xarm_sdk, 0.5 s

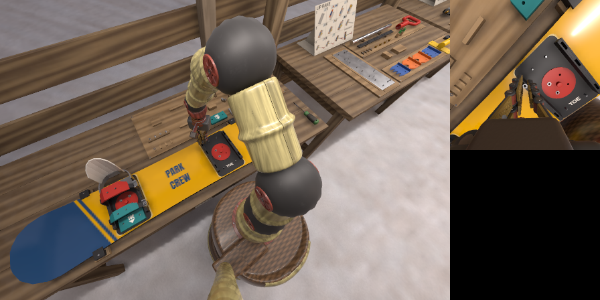R 483 -42 87, 1 0 -100, -73 -68 -1, 10. Base. Camera 29 153 867, 38 -28 -88, -59 -81 0
arm.set_servo_cartesian([483.3, -41.9, 87.3, -179.3, -0.3, -47.0])
arm.set_gripper_position(67)
base.move(0.0, 0.0, 0.0)

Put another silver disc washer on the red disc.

arm.set_servo_cartesian([420.6, -119.0, 80.7, -179.6, -0.4, -63.8])
arm.set_gripper_position(0)
